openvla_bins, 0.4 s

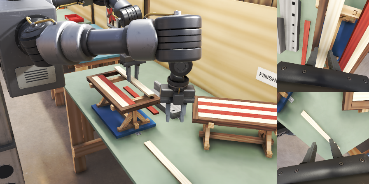R 127 90 940, -1 89 46, 100 1 0, 38. L -27 -65 1258, -2 88 48, -87 22 -45, 29. Base. Camera 714, 1 -89 -46

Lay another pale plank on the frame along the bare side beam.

128 128 128 128 128 128 88 128 131 129 128 128 128 3 128 128 128
